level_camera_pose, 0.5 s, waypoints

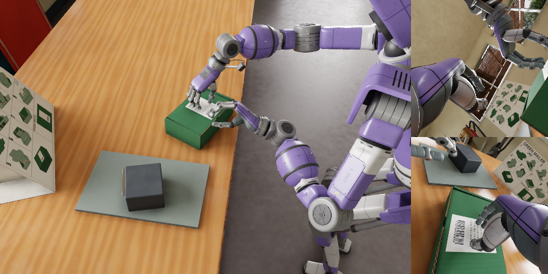R 12 894 1005, 1 100 1, -83 1 -56, 34, tips 15 23 125, 21 71 126, 4 71 125, -13 72 122. L 44 827 855, -95 30 -9, 30 83 -47, 18, tips 15 -30 124, 21 -63 125, 4 -63 125, -12 -64 122. Base. Camera 1737, 1 73 68, 100 -2 0
R503724501501600501417501444034t500500500i500500500m500500500r500500500 L511707464405530491530583453018t500500500i500500500m500500500r500500500 B500500500

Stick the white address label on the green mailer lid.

R504724501501600501417501444034m500501500 L511707464405530490531583453018t500501500m501500500
